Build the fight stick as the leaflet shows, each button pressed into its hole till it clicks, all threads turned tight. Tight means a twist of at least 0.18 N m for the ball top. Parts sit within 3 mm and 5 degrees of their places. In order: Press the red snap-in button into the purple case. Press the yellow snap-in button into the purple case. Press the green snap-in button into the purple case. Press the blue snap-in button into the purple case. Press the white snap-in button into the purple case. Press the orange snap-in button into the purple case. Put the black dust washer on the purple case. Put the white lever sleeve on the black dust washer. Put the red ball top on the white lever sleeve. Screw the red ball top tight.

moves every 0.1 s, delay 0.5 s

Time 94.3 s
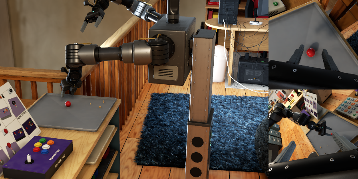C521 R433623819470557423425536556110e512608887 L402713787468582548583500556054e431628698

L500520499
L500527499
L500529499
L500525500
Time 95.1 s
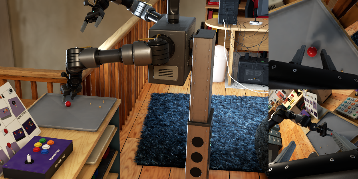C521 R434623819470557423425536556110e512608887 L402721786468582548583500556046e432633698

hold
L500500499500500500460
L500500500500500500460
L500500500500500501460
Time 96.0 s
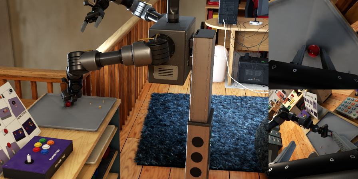C521 R433623819470557423425536556110e512607887 L402728786468581548583500556036e433638700

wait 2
L500493500
L500485499
L499470496
L497460490
L493454478500498500500
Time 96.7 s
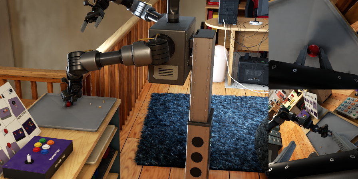C521 R434623819470557423425536556110e512607887 L402728786468581548583500556033e433638700

L489458465499495500500
L485467453500489500500
L482477447500484500500
L481486441500482500500e499486459
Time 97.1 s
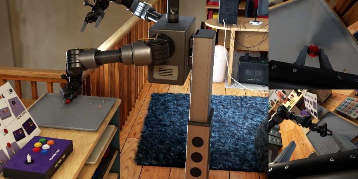C521 R433623819470557423425536556110e512607887 L402720785467581548583500556033e432634698

L480491440500483500500e501488460
L480495439500484500500
L481497439499485500500
L482498438499485500500
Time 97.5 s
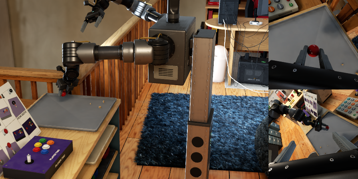C521 R434623819470557423425536556110e512607887 L397706771463581545577500564033e430622686

L483498438500485500500
L485498438500485500500
L487498438500485500500e511496463
L489498438500485500500e513495464
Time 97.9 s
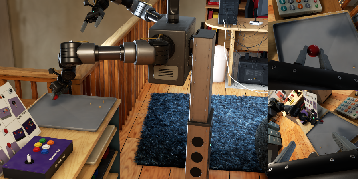C521 R434623819470557423425536556110e512608887 L389702748454581535561500580033e430618670

L491498437500485500500e515495464
L493498437500485500500
L494498436499485500500
L497498436500485500500
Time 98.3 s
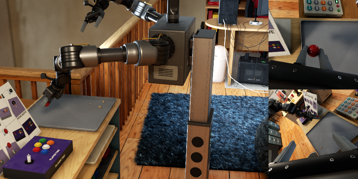C521 R433623819470557423425536556110e512608887 L383701724448581525544500590033e433618654

L499498436500485500500
L502498435500485500500
L503497437500485500500e522497470
L505497437499485500500e523497472
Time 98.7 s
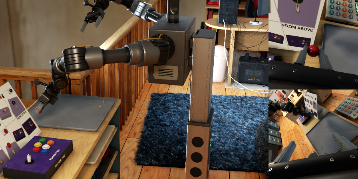C521 R434623819470557423425536556110e512608887 L379701700444581515525500597033e439616640

L507498437499485500500e524498473
L509499436500485500500
L510498436500485500500
L511498437500485500500
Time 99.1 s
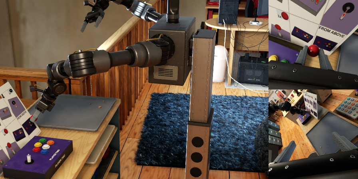C521 R433623819470557423425536556110e512608887 L379700675442581503505500600033e447617626

L511498437499485500500
L511498437500485500500
L511499438500485500500
L510502443500486500500
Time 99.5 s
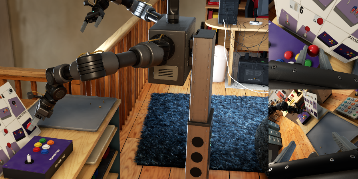C521 R433623819470557423425536556110e512608887 L381699651442581492485500599033e457616615

L509507452499488500500e513501491
L506511469
L503513485
L501509496
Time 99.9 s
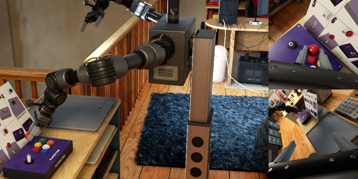C521 R433623819470557423425536556110e512608887 L386699626445582481466500594033e467618605

L500503500500500500500
hold
hold
hold
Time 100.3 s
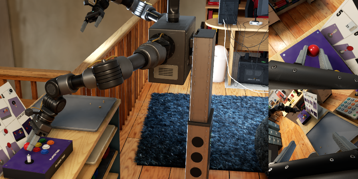C521 R434623818470557423425536556110e512607887 L388702610449581473454500589033e473618601

L500503500
L500505500
L500507500
L500506500
L500506500
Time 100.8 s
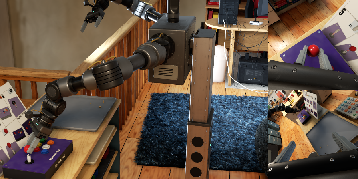C521 R434623819470557423425536556110e512607887 L388703609449581473454500589033e474619601

L500505500
hold
hold
hold
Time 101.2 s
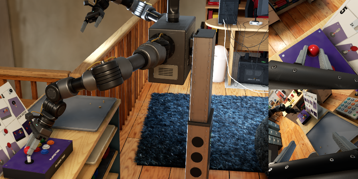C521 R433623819470557423425536556110e512607887 L388705609449581473454500589033e473620601

L500502500500500500512
hold
hold
L500500500
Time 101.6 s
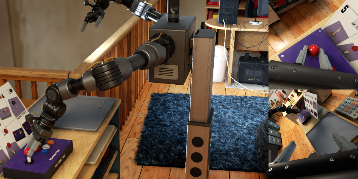C521 R434623819470557423425536556110e512607887 L388706609448581473454500589033e473620601

hold
L501499500501499499500
L501499500502497496500
L500499500505495493500
L499499500506493490500
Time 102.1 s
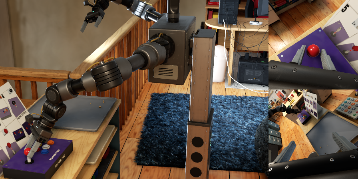C521 R433623819470557423425536556110e512607887 L388707609449581473454500589045e473620601

L499499500508492487500
L500499501509491485500
L501500501510490485500
L501500501511490486500
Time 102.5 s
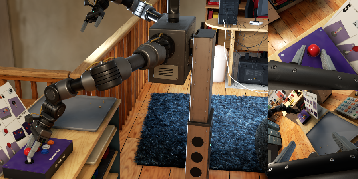C521 R434623819470557423425536556110e512607887 L389707609452583473452500588045e472620602

L502500500511490486500
L502500500511490486500
L501500501511491487500
L501500501510491489500
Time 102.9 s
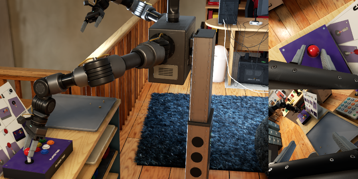C521 R433623819470557423425536556110e512607887 L388707609469593479442500582045e465618607

L501500501508494492500
L500499501505492495500
L500499500502477498500
L500499500500458500500e497505503
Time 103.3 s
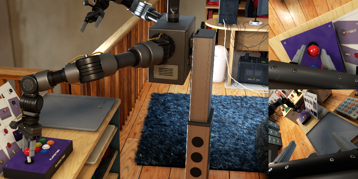C521 R434623819470557423425536556110e512607887 L389707609489599491432500573045e455618616

L500500499500446500500e500502500
L501500499500443500500
L500500500500442500500e500499500
L500499500500446500500
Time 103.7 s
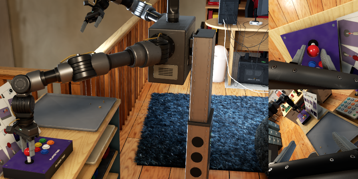C521 R433623819470557423425536556110e512607887 L389707610500600500424500565045e446621627

L501500500500464500500
hold
L500500500500497500500
hold
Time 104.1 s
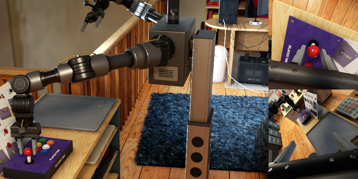C521 R434623819470557423425536556110e511608887 L389707610500600500400500501045e446622628

hold
hold
L501500500500500500460
L501500500500500500460
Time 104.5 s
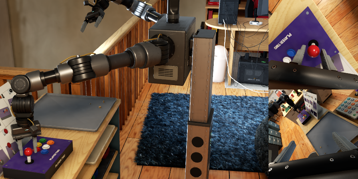C521 R434623819470557423425536556110e512608887 L389707610500600500408500460045e446622628

L500500500500500500460
L500500500500500500461
hold
hold
L500500500500513500500
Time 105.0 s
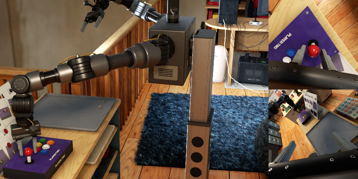C521 R433623819470557423425536556110e512608887 L389707610500600500408500460045e445623629

L500500500500535500500e501492497
L500500500500553500500
L500500500500560500500
L500500500500562500500
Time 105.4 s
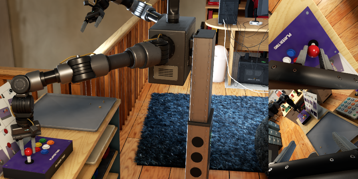C521 R434623819470557423425536556110e512608887 L389707610500600500408500460033e445623628

L500500500500562500500e501496499
L500500500500562500500e500500500
L500500500500561500500
L500500500500562500500e499502500
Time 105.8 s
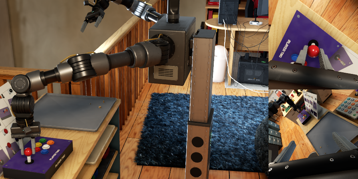C521 R434623819470557423425536556110e512608887 L389707610500600500400500497033e446620628

L500500500500562500500
L500500500500562500500e499502500
L500500500500562500500
L500501500500562500500e500501501
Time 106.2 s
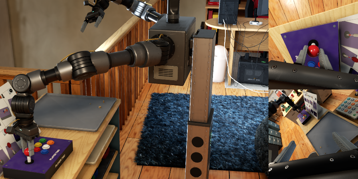C521 R434623819470557423425536556110e512608887 L389707610500600500430500571033e446619627

L500501500500563500500e499501500
L500501500500562500500e499502500
L500501500500562500500
L500501500500550500500
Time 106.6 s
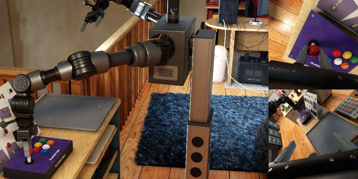C521 R434623819470557423425536556110e512608887 L389707610500600500505500600033e446618627

L500501500500528500500
hold
hold
hold
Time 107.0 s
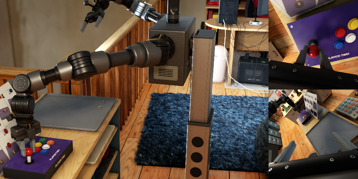C521 R434623819470557423425536556110e512608887 L389707610500600500577500564033e446619628

L500501500500499500511
hold
hold
hold
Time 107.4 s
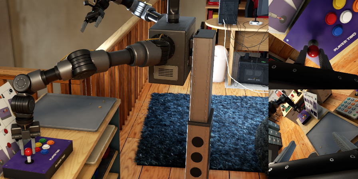C521 R434623819470557423425536556110e512608887 L389707610500600500597500524033e446617628

L501499500500488500500
L501499500500467500500
L500500500500449500500
L500500500500442500500
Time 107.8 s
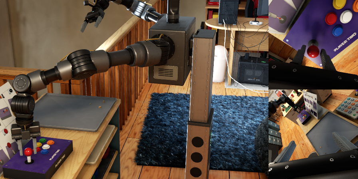C521 R433623819470557423425536556110e512608887 L389707610500600500597500524044e446617628

L500500500500440500500
L500500500500440500500
L500500500500440500500
L500500501500440500500e500503501
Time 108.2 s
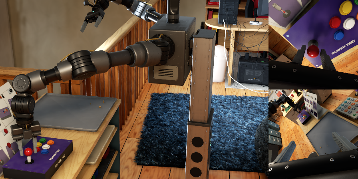C521 R434623819470557423425536556110e512608887 L389707610500600500587500549044e446618627

L500499501500440500500
L501500500500440500500e501500498
L501500500500440500500e501499498
L500500500500440500500
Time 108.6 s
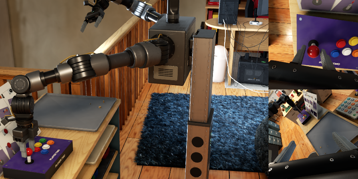C521 R433623819470557423425536556110e512608887 L389707610500600500526500597044e446621628

L500499500500440500500e499500500
L500500500500440500500e500500500
L500500500500440500500e500498499
L500500500500440500500
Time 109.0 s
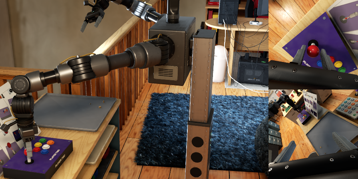C521 R433623819470557423425536556110e512608887 L389707610500600500449500586044e445623628

L500500500500440500500e500499501
L501500500500440500500
L501499500500441500500e502499499
L501500500500440500500e500500500
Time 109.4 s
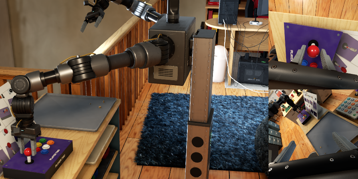C521 R433623819470557423425536556110e512608887 L389707610500600500403500523044e446623628

L500500500500440500500e500498501
L500500501501440500500
L500500501501441500500e500498500
L500500500500440500500
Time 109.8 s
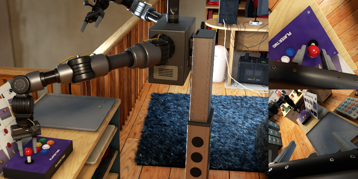C521 R433623819470557423425536556110e512608887 L389707610500600500415500447044e445623628

L500499500500440500500e502498500
L501500500500440500500
L501500500500440500500e501500499
L500500500500440500500
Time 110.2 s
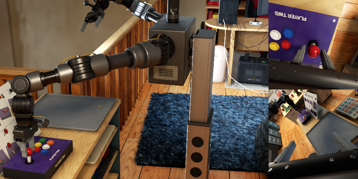C521 R434623819470557423425536556110e512608887 L389707610500600500479500402044e445623629

L500499500500452500500
L500500500500473500500
hold
hold
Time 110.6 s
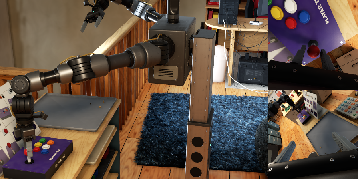C521 R434623819470557423425536556110e512608887 L389707610500600500556500417044e445623629

L501500500500501500460
L501500500500501500460
L500499500500500500460
L500499500500500500490
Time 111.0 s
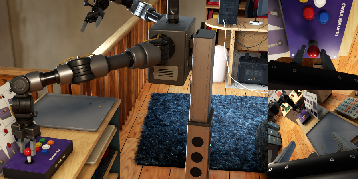C521 R433623819470557423425536556110e512608887 L389707610500600500591500458044e445624629

L500499500500512500490
L500499500500534500490
L500499500500553500500e503489495
L500499500500561500500
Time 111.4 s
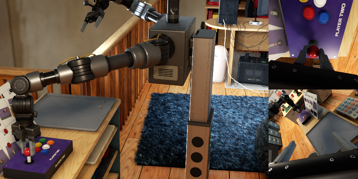C521 R434623819470557423425536556110e512608887 L389707610500600500590500457033e445624629

L500500500500562500500
L500500500500562500500
L500500500500562500500
L500500500500562500500e501497500
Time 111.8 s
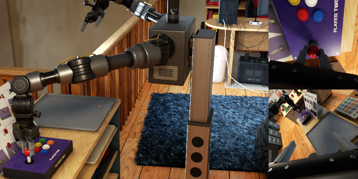C521 R434623819470557423425536556110e512608887 L389707610500600500576500434033e445624629

L500500500500562500500e500500500
L500500500500562500500
L500500501500561500500e500500500
L500500501500562500500
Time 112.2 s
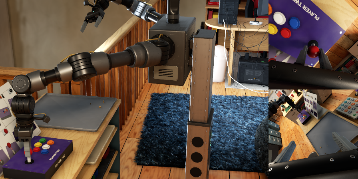C521 R434623819470557423425536556110e512608887 L389707610500600500502500400033e446620627

L500500501500562500500e499503500
L500500501500562500500
L500500501500562500500e500502501
L500500501500563500500
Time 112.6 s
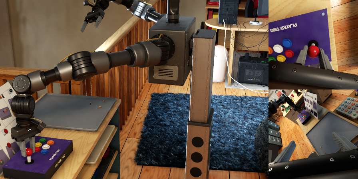C521 R434623819470557423425536556110e512608887 L389707610500600500428500430033e446619627

L500500501500562500500e499502500
L500500501500561500500
L501500501500561500500e500503499
L501500501500562500500
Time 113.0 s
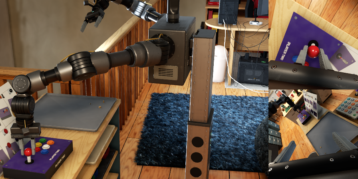C521 R433623818470557423425536556110e512607887 L389707609500600500400500505033e446619627

L501500501500562500500e501502500
L501500501500562500500
L501500500500562500500e500502500
L501500500500562500500
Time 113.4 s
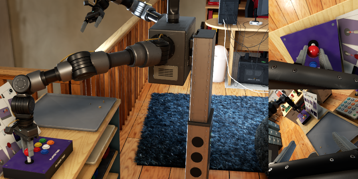C521 R433623818470557423425536556110e512608887 L389707610500600500436500577033e446619627

L501500500500562500500e500501500
L500500500500562500500
L500500500500562500500
L500500500500562500500
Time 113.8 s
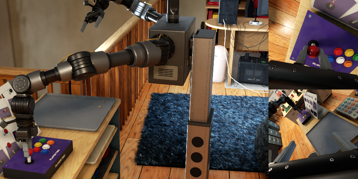C521 R433623819470557423425536556110e512608887 L389707610500600500514500599033e446619627

L500500500500550500500
L500500500500528500500
hold
hold
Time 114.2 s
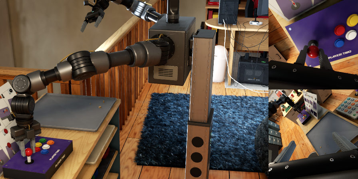C521 R434623819470557423425536556110e512608887 L389707610500600500582500557033e446618627

hold
L500500500500500500511
hold
hold
